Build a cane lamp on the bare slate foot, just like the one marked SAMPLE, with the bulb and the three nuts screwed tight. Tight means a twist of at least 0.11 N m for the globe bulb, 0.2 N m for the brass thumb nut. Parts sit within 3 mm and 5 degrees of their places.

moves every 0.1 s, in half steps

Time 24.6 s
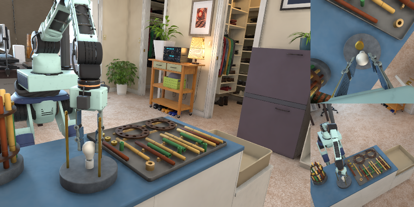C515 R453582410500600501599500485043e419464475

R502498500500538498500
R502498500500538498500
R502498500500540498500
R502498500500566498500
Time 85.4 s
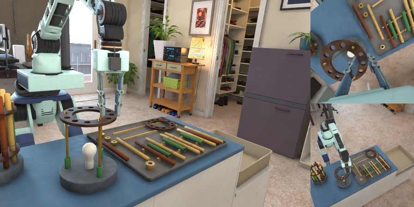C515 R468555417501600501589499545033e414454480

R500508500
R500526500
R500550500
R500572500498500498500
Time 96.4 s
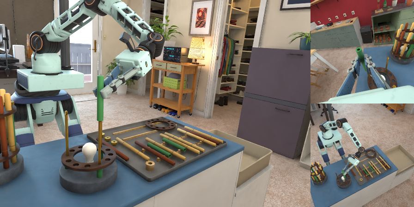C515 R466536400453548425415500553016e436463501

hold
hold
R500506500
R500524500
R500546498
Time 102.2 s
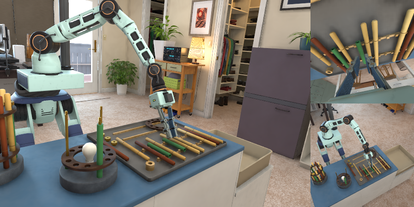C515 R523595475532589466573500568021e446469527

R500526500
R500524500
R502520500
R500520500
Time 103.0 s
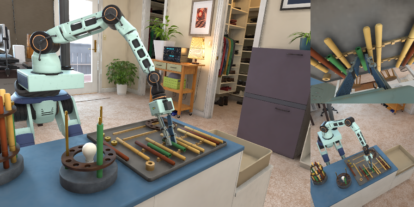C515 R523603475532588466573500568021e449475527

hold
R500500500500498500479
hold
hold
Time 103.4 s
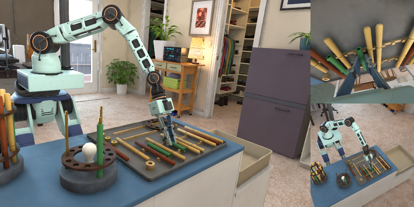C515 R523603475532588466572500569016e449475527

hold
hold
hold
R500478500
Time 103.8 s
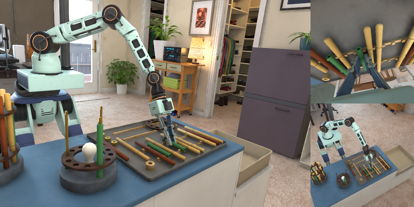C515 R523603475532588466572500569016e449475527

R496454496500498504500
R479428486501490516500
R462414473502482528500
R444416461501472540500
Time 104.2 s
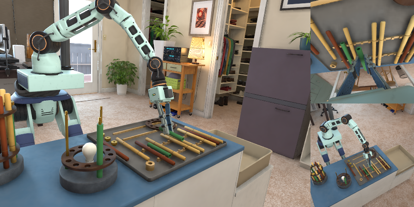C515 R519589472525592469567507574016e443464521

R434424453502466550500
R429430450503464554500
R431430450503464554500
R432430452502464552500
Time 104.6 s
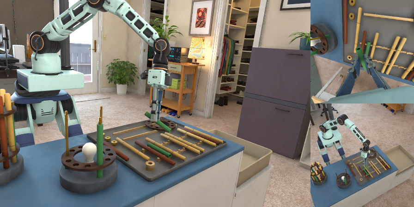C515 R503571461494596473534528590016e437459509

R430428452502464552500
R429428450503464554500
R431430450501464554500
R431430450501464554500
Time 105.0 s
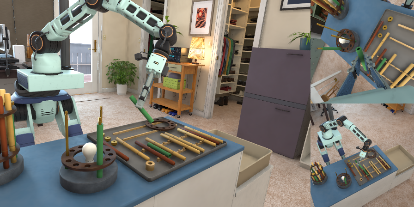C515 R488555450466588468495532595016e436460505

R432430452500464552500
R429428450500464552500
R429426450501464554500
R434428451503466554500
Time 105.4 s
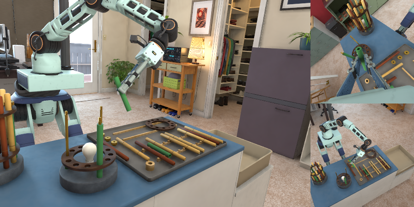C515 R473539439445571457459522588016e436460504

R434430451503464554500
R434436451500466550500
R440448455500468546500
R461488471501478532500
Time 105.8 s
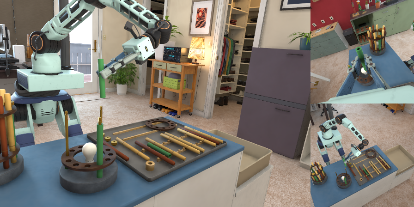C515 R460527429436552443435504576016e433456506

R483524485499490516500
R496526496
hold
hold
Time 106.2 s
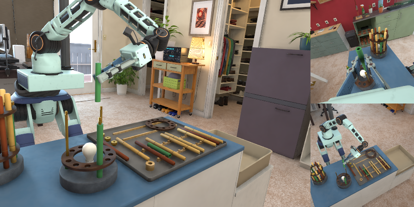C515 R458531428435547440432499573016e434457506

hold
hold
R502502500
R506506499
R510508501
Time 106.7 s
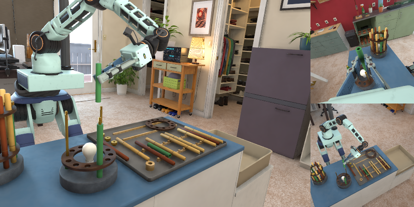C515 R459531428435547440432499573016e435458506

R510508501
R508506501
R508506501
R508508501
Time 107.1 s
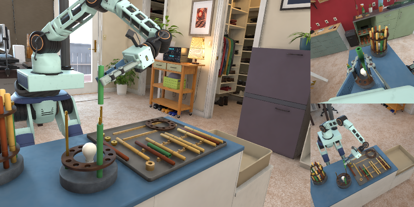C515 R461533428435547440432499573016e436460506

R504510500
R500510500
R498510500
R500512500
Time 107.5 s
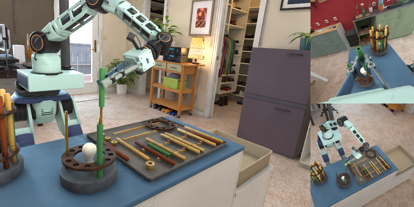C515 R461535428435547440432499573016e437461506

R500512500
hold
R500502500
hold
hold
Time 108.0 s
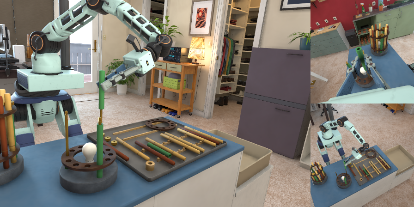C515 R461537428435547440432499573016e437462505

R500510500
R500528500
R502550500
R502572500
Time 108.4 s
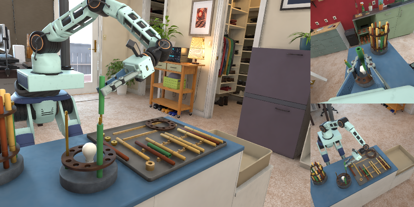C515 R461543428435547441432499573016e439465505

R500588500
R500592500502498500500
R502584500
R502572500
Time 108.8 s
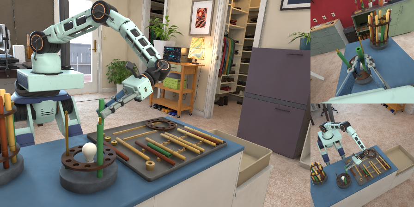C515 R461562428435547441432498573016e444476503

R502554500
R502534500500500500500
R502516500
hold
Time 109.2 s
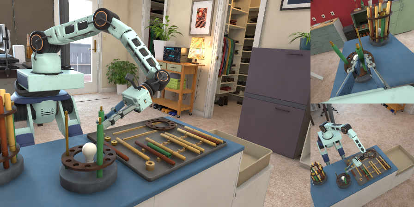C515 R461570428435547441432499573016e446482502

hold
hold
R502500500500500500510
R502500500500500500508
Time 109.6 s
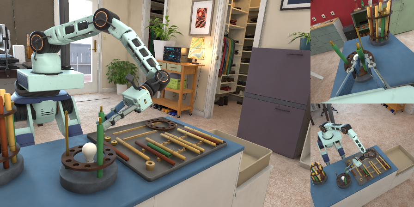C515 R461570428435547441432499573023e446482502

hold
hold
hold
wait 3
R513490511
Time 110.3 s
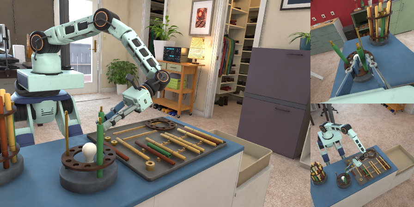C515 R461570428435547441432499573024e446482502

R528482526500502498497
R546478540501508488500
R554482548500516474500
R550498542497524462500
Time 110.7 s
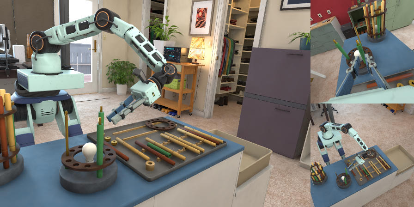C515 R470566436436554445437505577021e447481504

R541514531498530454500
R536522521498532450500
R534522521498530450500
R534522525498530448500
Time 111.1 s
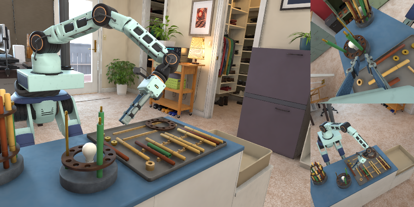C515 R479570442448574457462525589021e444476502

R534520523498532448500
R534520523500532450500
R536520525500532450500
R536520523498532450500
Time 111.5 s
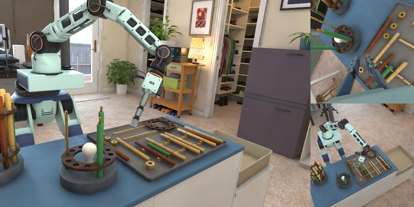C515 R486575447470589466497535594021e439466502

R536520523498532448500
R536518523498530448500
R536516523498530450500
R536518523500530450500
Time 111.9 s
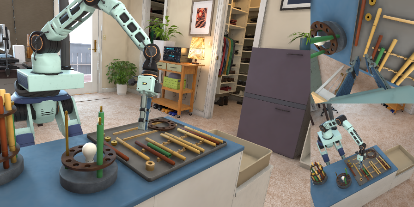C515 R494579452498595468532531589021e434457505

R536520523500532448500
R536518521498532448500
R538520523498530450500
R536526523498528454500
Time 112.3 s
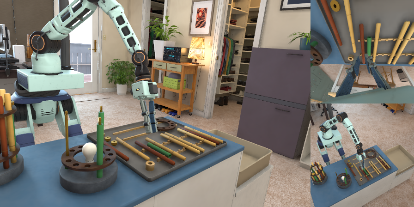C515 R502583457526590464562514578021e435454515

R532536519498526458500
R521540512498516472500
R508540505499508488500
R502524500500502496500
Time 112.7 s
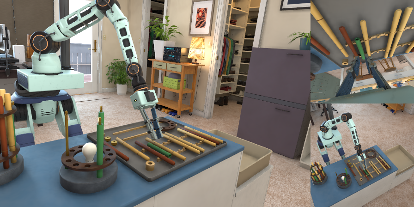C515 R506591460538583459573500568021e442462526

hold
hold
hold
R500502500
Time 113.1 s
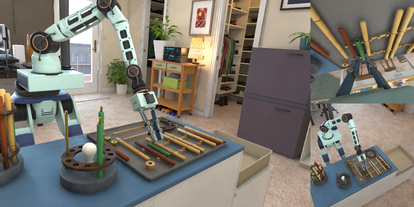C515 R506592460539582459573499568021e443463527

hold
hold
hold
R500512502
R500524502
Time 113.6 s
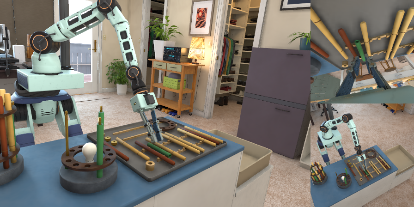C515 R506594460539582459573499568021e443464527

R500530500
R500526500
R500524500
R502522500
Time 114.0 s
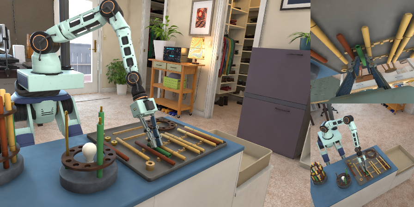C515 R506600460539582459573499568021e446469527

R500520500
R500518500
R500510500
hold
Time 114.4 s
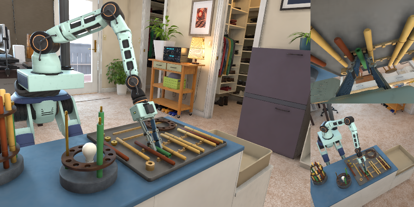C515 R506603460539582459573499568021e447472527

hold
R500502500500500502479
hold
R500500500
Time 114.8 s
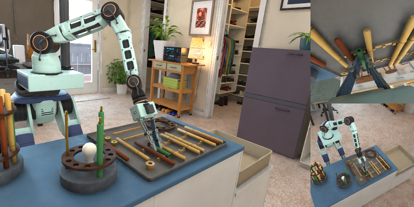C515 R506603460538583459573500568016e448472527

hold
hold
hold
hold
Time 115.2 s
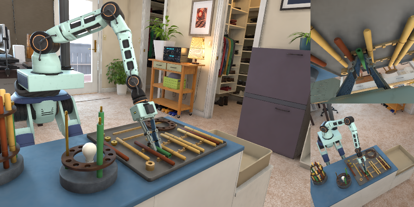C515 R506603460538583459573500568016e447472527

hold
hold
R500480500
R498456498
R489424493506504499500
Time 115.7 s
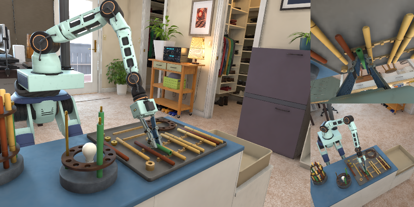C515 R506600460539582459573500568016e446468527

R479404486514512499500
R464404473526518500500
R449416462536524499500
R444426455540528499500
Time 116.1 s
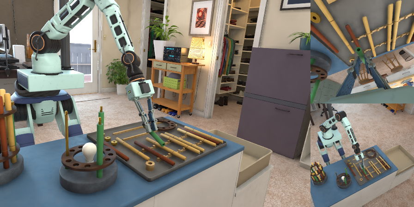C515 R499579455534588468582488557016e428449509

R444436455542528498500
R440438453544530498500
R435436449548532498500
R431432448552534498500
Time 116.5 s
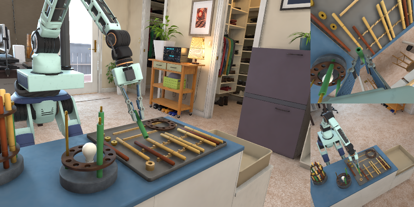C515 R486565444530595490592474530016e407442487

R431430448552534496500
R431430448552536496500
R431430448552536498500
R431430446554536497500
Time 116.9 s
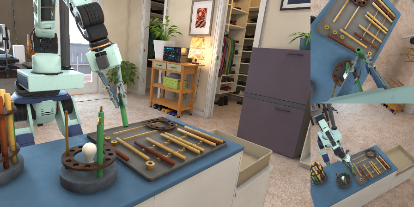C515 R471549433534592518594467494016e392444476

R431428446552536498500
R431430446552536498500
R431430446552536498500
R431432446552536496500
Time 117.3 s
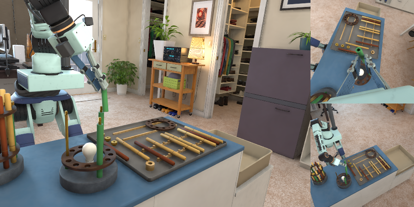C515 R456533421543580541587475457016e384451465

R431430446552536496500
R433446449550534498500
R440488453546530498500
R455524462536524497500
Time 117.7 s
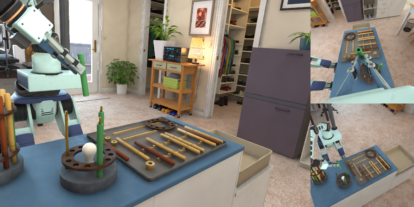C515 R442523409556562554572494431016e376464454

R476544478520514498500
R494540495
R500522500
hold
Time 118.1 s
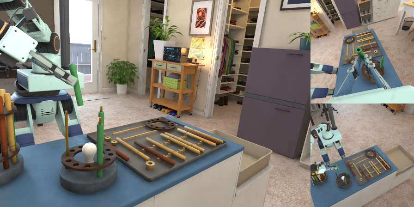C515 R439530407560557556568500427016e374471450

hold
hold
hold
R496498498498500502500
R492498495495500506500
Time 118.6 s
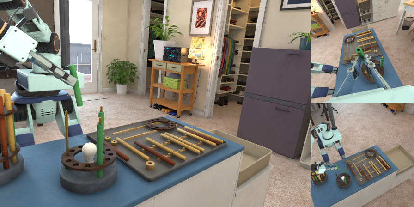C515 R439530407560557556568500427016e374471451

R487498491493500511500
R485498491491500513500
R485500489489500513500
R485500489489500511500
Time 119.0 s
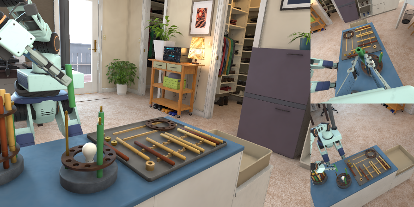C515 R436530405555565552568501427016e375468452

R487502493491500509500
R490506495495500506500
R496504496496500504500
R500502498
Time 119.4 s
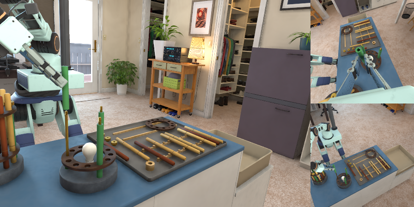C515 R433531403551572548568501427016e376465454

hold
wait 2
R500502500
R500506500
R500510500
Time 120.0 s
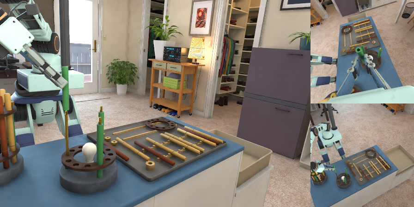C515 R434531403551572548568501427016e376465454

R500510500
R500512500
R500512500
hold
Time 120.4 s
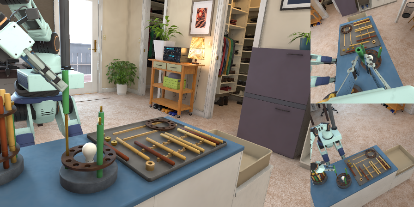C515 R434534403551572548568501427016e376466453

hold
hold
R500508500
R500524500
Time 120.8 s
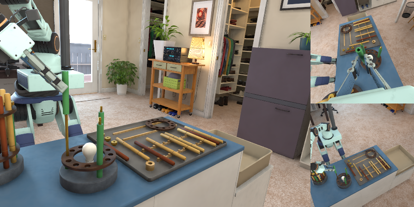C515 R434534403551572548568501427016e376466453

R500546498
R500570498
R500586500
R500594500
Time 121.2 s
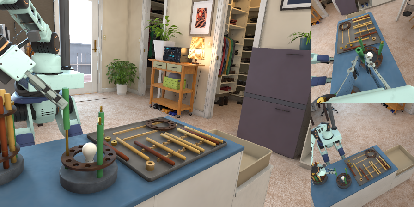C515 R434546403551572548568501427016e376472450

R500586498
R500576500
R500558500
R500536500
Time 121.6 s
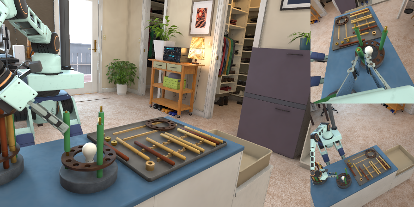C515 R434566403551572548568501427016e377480447

R500520500
hold
hold
hold
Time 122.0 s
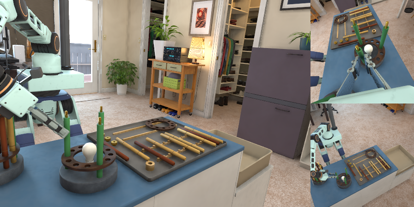C515 R434568403551572548568501427016e377481447

R500500500500500500510
R500500500500500500508
hold
hold
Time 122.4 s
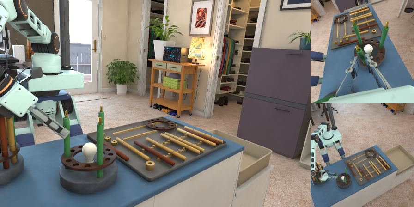C515 R434568403551572548568501427024e377481447

hold
hold
R500480500
R500454500
R500422500
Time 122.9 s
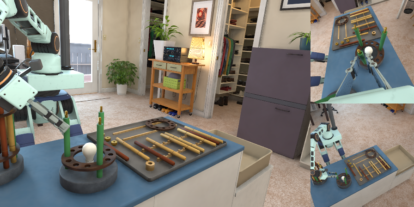C515 R434561403551572548568501427024e377478448

R502400504500498500521
R510392519496492500500
R524402542492484501500
R542444573486474499500
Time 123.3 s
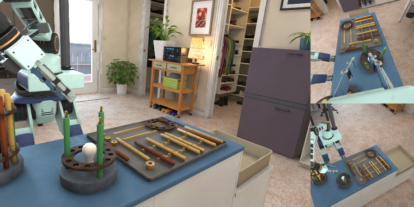C515 R437540409547575548574497433045e378464455

R554490596482466500500
R559516603480464502500
R559524603480464502500
R559526603480462502500
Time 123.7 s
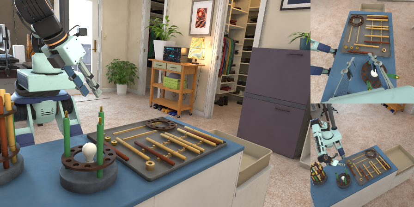C515 R450543433533582547589489457045e385450467

R559526605480462502500
R559526603480464500500
R559526603480462500500
R559526603478462502500
